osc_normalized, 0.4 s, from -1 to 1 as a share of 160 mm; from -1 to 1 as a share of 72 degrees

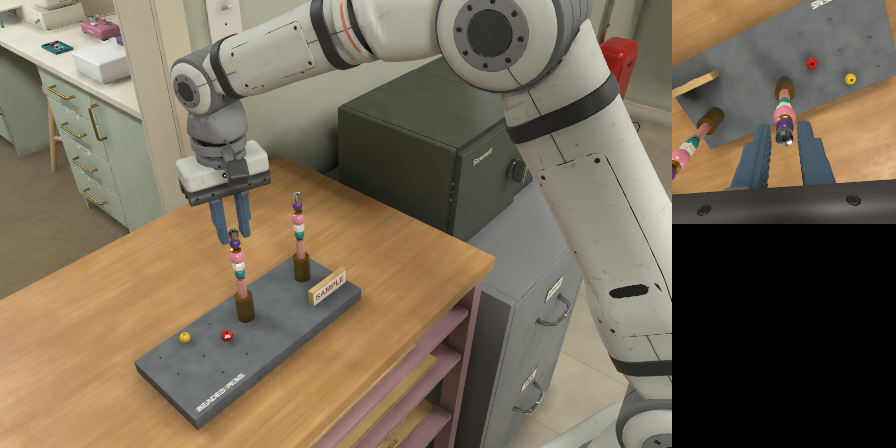R 576 258 196, 0 0 -100, 1 100 0, 21. Camera -66 443 688, 71 -38 -60, -49 -87 -2

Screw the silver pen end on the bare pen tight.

[0.001, 0.002, -0.001, 0.002, -0.001, -0.127, 0.81]
